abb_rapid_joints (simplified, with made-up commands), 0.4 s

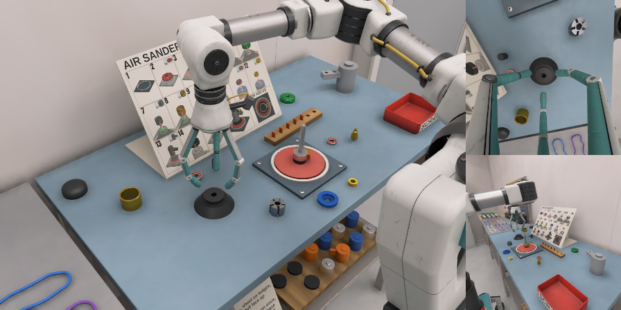R joints 105 17 -93 92 -81 89 121, 482 68 80, 0 0 -100, -70 71 0, 59, tips 0 -36 200, 31 18 200, -31 18 200. Torso joints 281. Base. Camera -90 495 705, 60 -51 -62, -65 -76 -1
MoveAbsJ [105.4,16.7,-93.3,92.4,-80.7,89.2,120.8], v10, fine, tool0;
g_MoveTo 59.3;
Set_thumb [0.0,-36.2,199.9];
Set_index [31.2,18.3,200.1];
Set_middle [-31.0,17.8,199.8];
Set_torso [281.4];
Set_base [0.0,0.0,0.0];

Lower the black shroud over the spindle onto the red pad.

MoveAbsJ [104.4,15.6,-94.0,91.8,-81.7,88.3,120.7], v40, fine, tool0;
g_MoveTo 59.7;
Set_thumb [0.0,-36.4,199.9];
Set_index [31.5,18.6,200.1];
Set_middle [-31.2,17.8,199.7];
